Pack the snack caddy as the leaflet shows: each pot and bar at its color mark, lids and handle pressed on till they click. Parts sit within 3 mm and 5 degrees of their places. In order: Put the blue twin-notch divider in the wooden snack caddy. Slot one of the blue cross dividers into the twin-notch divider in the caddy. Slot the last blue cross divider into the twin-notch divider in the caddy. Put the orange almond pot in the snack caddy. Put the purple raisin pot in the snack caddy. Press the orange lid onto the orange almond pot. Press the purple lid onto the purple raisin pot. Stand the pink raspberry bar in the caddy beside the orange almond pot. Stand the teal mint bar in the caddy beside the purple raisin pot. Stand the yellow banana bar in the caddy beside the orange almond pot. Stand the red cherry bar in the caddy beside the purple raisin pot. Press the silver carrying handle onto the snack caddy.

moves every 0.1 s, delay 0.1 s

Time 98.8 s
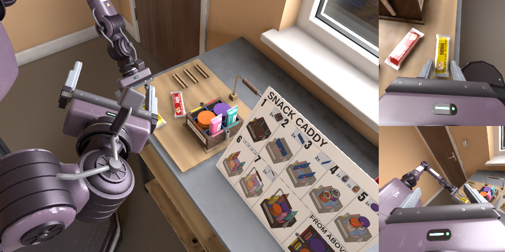C552 R472603353493517598590543499110e401615269 L468724441537577448418500442038e410612514

L499499499500500500490
L499497499500500500490
L499492500500500500490
L501485499498495502500
L506478498494488507500
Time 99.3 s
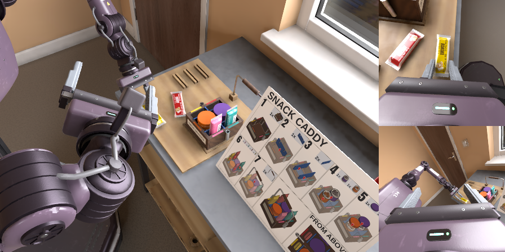C552 R472603353493517598590543499110e401615269 L468722441537577448419499441035e409610514

L510476496489482512500
L514477494486477516500
L516478493485474518500
L516479494485473518500
L516480494484473518500
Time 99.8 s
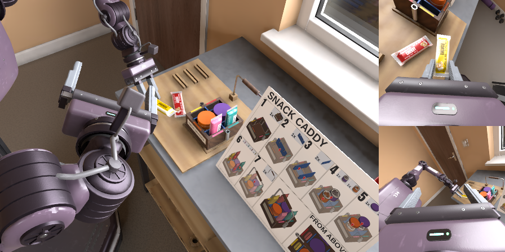C552 R472603353493517598590543499110e401615269 L475710438538575445453465419035e406608515

L516480494484474519500
L516480494484474519500
L516482494484474519500
L516483494484474520500
L516483493484474520500
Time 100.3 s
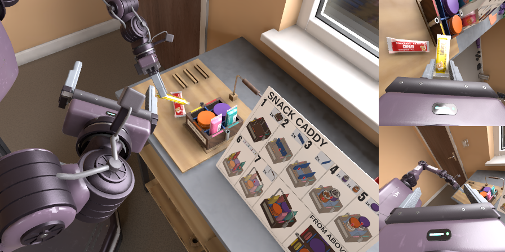C552 R472603353493517598590543499110e401615269 L485700435540572443513434426035e407608515

L516483493484474520500
L516484494484475520500
L516485494484475520500
L516486494483475521500
L516486494483475521500
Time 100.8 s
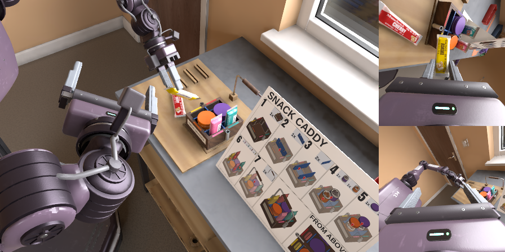C552 R472603353493517598590543499110e401615269 L494691432540569440568433469035e411609514

L516488494484475521500
L516490494484475521500
L516492494483476521500
Re502500501 L515494494483476521500e515502494
L515496494483476521500
